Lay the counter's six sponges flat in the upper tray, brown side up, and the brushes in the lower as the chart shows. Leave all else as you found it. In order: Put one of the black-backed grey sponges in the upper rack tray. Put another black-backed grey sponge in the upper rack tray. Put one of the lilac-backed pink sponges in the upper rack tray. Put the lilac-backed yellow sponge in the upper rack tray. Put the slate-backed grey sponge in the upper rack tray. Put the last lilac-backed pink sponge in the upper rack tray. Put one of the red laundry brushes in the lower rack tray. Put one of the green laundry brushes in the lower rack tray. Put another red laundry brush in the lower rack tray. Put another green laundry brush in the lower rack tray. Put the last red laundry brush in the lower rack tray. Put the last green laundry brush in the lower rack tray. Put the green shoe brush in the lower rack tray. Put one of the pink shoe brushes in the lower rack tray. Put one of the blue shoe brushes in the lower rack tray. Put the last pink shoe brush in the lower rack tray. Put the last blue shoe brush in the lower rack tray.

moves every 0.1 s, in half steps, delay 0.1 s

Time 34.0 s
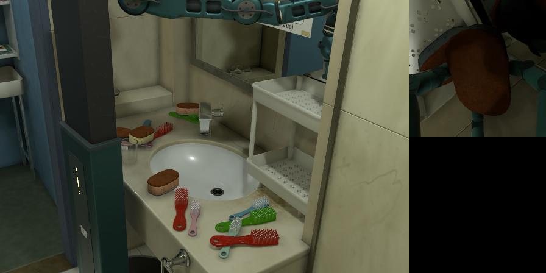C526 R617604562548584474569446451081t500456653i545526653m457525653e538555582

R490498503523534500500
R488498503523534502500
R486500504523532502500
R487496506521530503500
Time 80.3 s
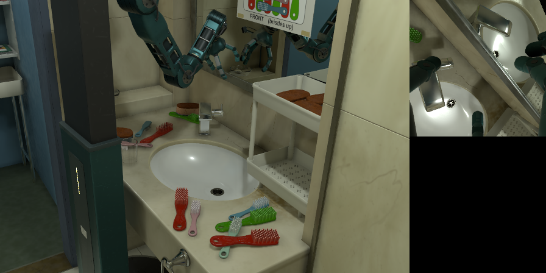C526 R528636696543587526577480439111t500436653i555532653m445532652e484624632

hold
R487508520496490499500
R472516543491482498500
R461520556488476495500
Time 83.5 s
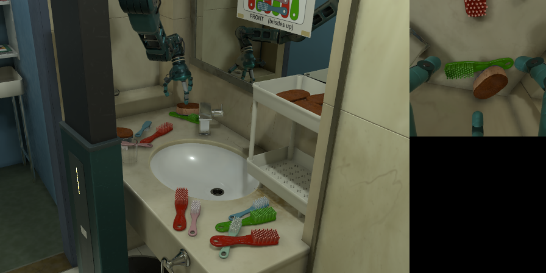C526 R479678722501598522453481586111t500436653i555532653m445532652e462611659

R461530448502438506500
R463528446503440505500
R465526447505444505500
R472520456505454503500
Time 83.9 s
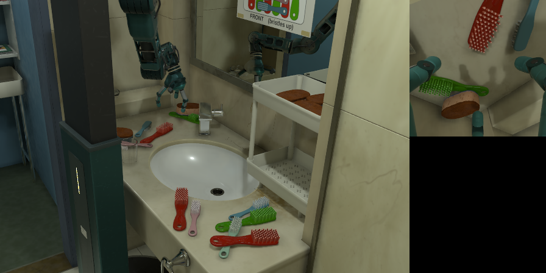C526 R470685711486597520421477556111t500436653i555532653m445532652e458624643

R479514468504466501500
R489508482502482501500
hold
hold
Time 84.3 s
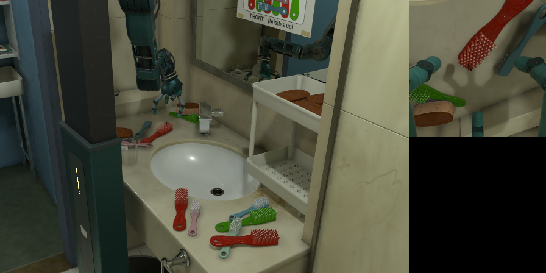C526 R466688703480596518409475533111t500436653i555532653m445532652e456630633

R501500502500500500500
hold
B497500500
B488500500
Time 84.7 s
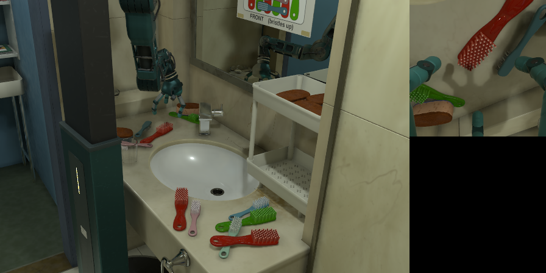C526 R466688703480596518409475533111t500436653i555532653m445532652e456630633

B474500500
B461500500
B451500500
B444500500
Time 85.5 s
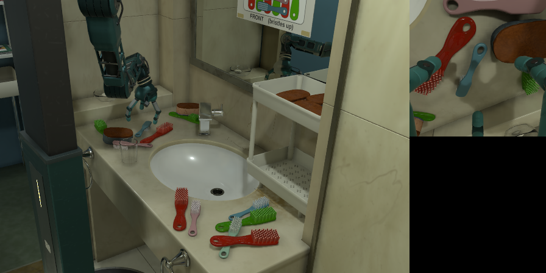C526 R438688681480596518409475533111t500436653i555532653m445532652e429630610

B453500501
B463500500
B476500500
B489500500
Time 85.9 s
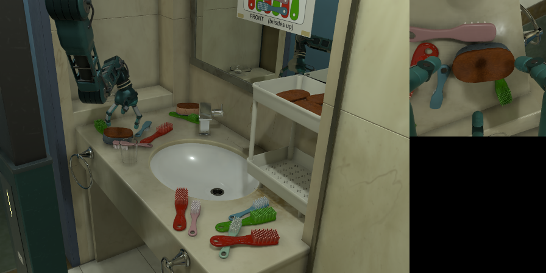C526 R421687667480596518409475533111t500436653i555532653m445532652e413630597

hold
hold
hold
hold
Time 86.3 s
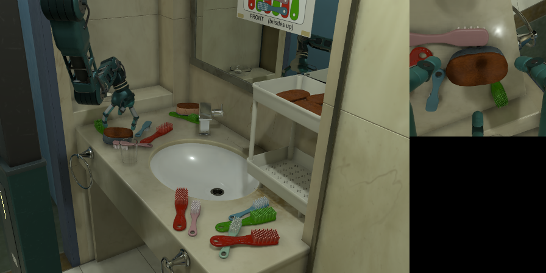C526 R420688666480596518409475533111t500436653i555532653m445532652e410630595

hold
hold
hold
hold
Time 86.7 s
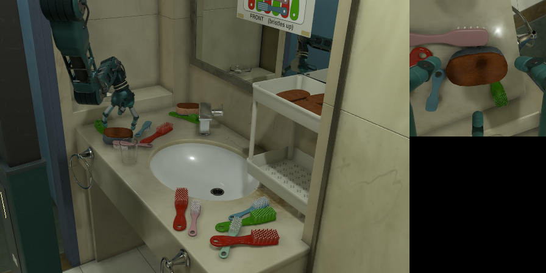C526 R419688666480596518409475533111t500436653i555532653m445532652e411630595

R502510506494500500500
R500518508490498501500
R497524511490496501500
R496530509489498499500
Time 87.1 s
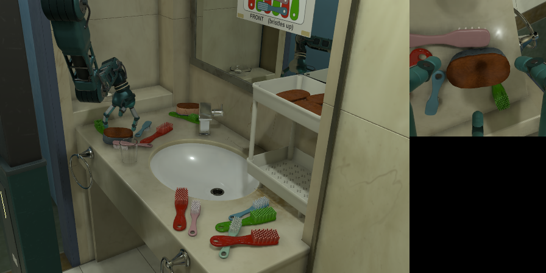C526 R420690667479597514409476533111t500436653i555532653m445532652e411628599

R496536507492498500500
R495538505494500500500
R493538504
R493534504500500500500
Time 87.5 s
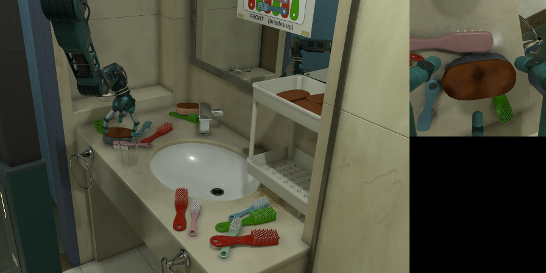C526 R419698668479598507408478534111t500436653i555532653m445532652e411625605

R494526502
R496520501
R496512501
hold
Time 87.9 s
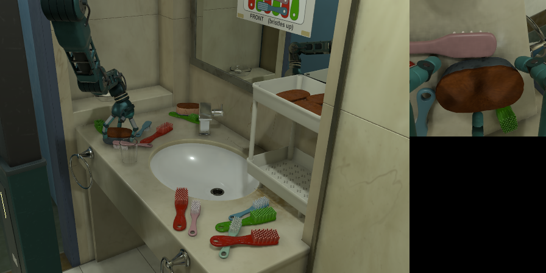C526 R417704669479598507408478534111t500436653i555532653m445532652e410623608

R500500500
hold
Rt500504500i498499500m502499500
Rt500509500i494496500m507496500
Rt500512500i490494500m510494500
Ri490494500m510494500
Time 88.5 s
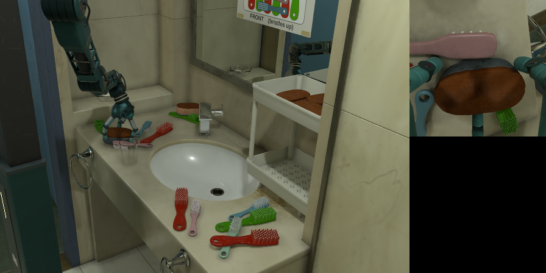C526 R417704669479598508408478534106t500440653i553531653m447531652e410623608

Ri491495500m509495500
Rt500503500i496498500m504497500
Rt500504500i496498500m504498500
Ri496498500m504498500
hold
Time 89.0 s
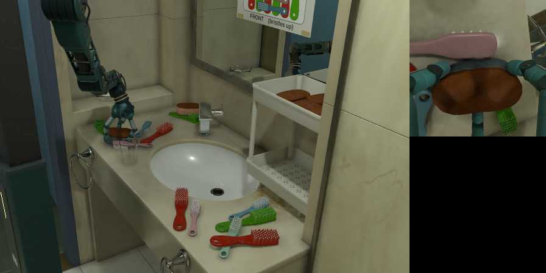C526 R417704669479598508408478534088t500450653i546527653m454527653e410623608

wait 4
Rt500504499i495497499m505497499
Rt500509499i489494499m511494499
Rt500513498i484491498m516491498
R500498500t500513498i484491498m516490498
R502486501t500511498
R503472503t500508499i491495499m510494499
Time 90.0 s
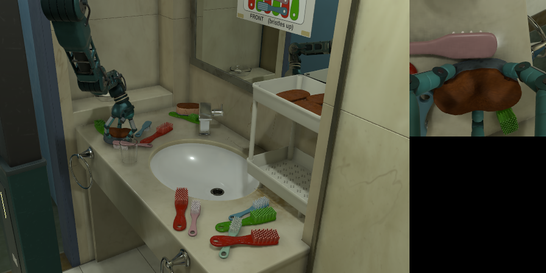C526 R417704669479598508408478534073t500458652i539523652m460523652e410623608

R504454501t500506499i494496499m508495499
R511440495t500504500i496497499m506496499
R537432482496496501500t500503500i497498499m505497499
R566426470492494502500t500503500m504497500
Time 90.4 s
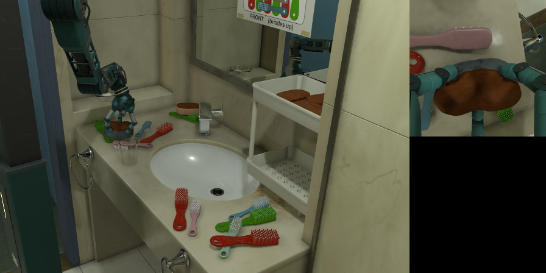C526 R418695669479598508408478534070t500459652i538522653m460523652e411625605

R584432459490494503500t500503500i497498500m504498500
R593438454490494501500i497498500
R597444451491492498500t500503499m505497499
R596446449493492498500t500503499m505497499
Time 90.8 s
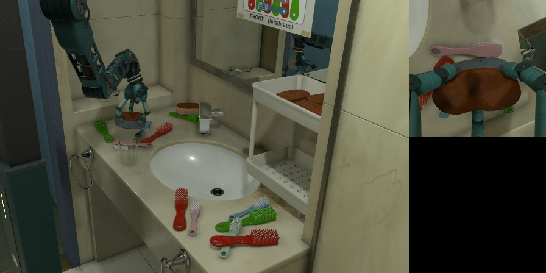C526 R435680661478598501407479531075t500458653i541524653m458524653e417626601

R593448446495494497500i496498499
R593446446497496497500
R593446444498496494500m505497499
R591446445498494492500
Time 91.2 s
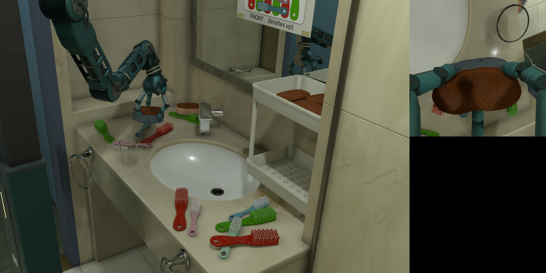C526 R456668649480598497406481527077t500457653i542524653m457525653e425627598

R588446443498494492500
R588444441499496490500
R583444440501496489500i496498500
R576448444501496487500t500503500
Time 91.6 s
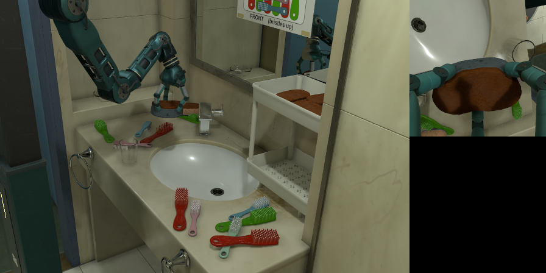C526 R475656636485599496404487524078t500457653i542524653m457525653e432626595

R562458454499498490500
R547468467500498492500
R526482483
hold
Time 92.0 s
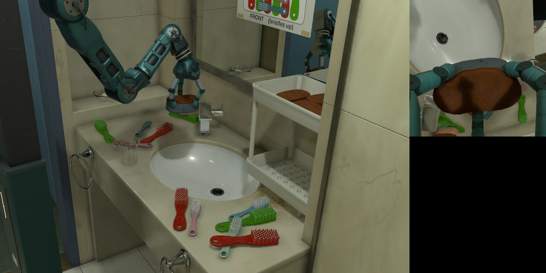C526 R489647626493600497403493521079t500456653i543525653m457525653e439625592

R500500500499500498500
hold
B501500500
B510500500
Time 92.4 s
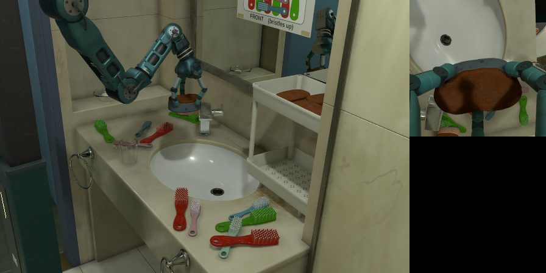C526 R491646625494600496402495521079t500456653i543525653m457525653e439625592

B524500500
B536500500
B538500500
R508506508 B531500500
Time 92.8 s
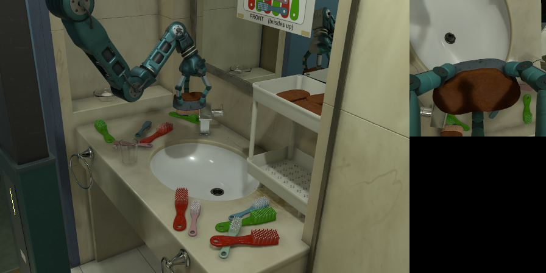C526 R496645630495600497402495521079t500456653i543525653m457525653e446625598

B516500500
hold
hold
hold
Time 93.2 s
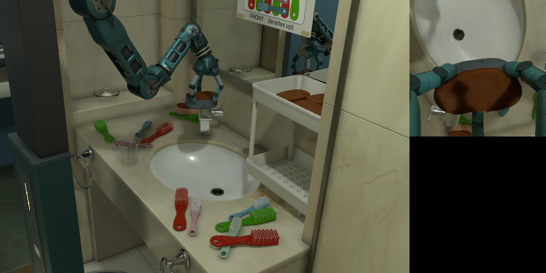C526 R506647638493600496402494521079t500456653i543525653m457525653e452625603

hold
hold
hold
hold
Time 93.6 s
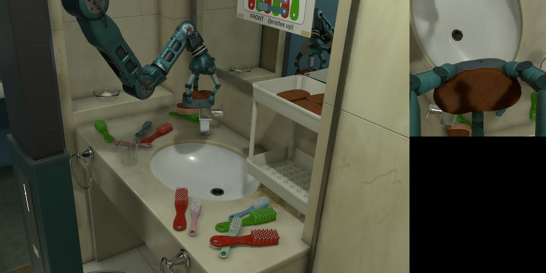C526 R504646636494600497402495521079t500456653i543525653m457525653e452625603

hold
hold
hold
hold
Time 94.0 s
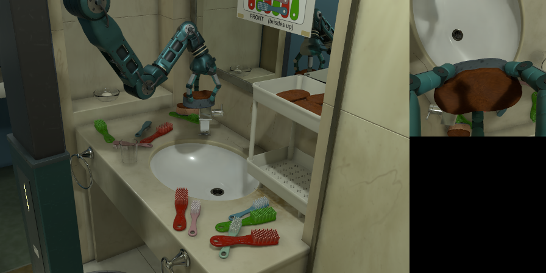C526 R503646636494600497402495521079t500456653i543525653m457525653e452625603

R521488494502500501500
R540470481506500500500
R557450466510502499500
R567438457514502498500
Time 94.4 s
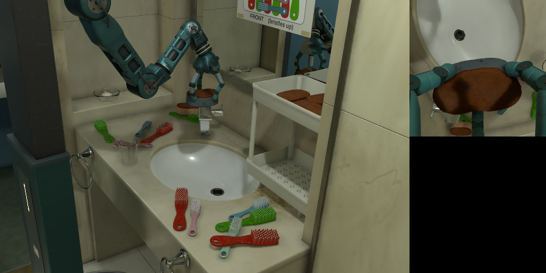C526 R508643635494600499402494521079t500456653i543525653m457525653e455624603

R576432453516500498500
R583432453515498496500
R583430453513498494500
R580430451511496495500
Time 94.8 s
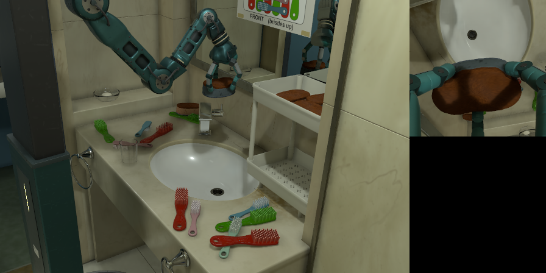C526 R524629625495599510402493520079t500456653i543525653m457525653e469617600

R575432449509496494500
R573434449507496494500
R567440455503496495500
R561448459501498496500
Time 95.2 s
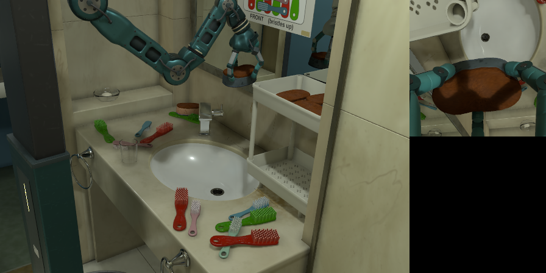C526 R541614614499599516402496517079t500456653i543525653m457525653e484606594

R556456462501498496500
R554462463498498494500
R556466460497498495500
R557470460497498495500
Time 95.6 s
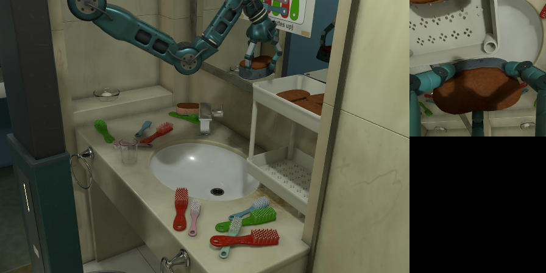C526 R554604606501599516401498515079t500456653i543525653m457525653e493596589

R548480464495498497500
R536490474495498497500
R519496487
R505498497
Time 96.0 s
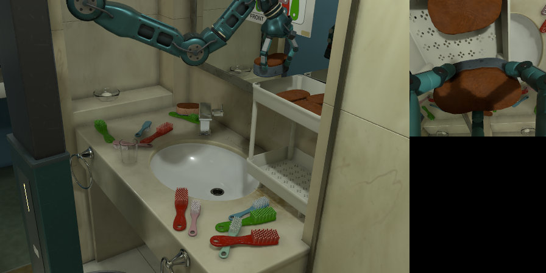C526 R564600598502599513401501513079t500456653i543525653m457525653e498588585

hold
hold
R515508494497494503500
R527520486495490505500
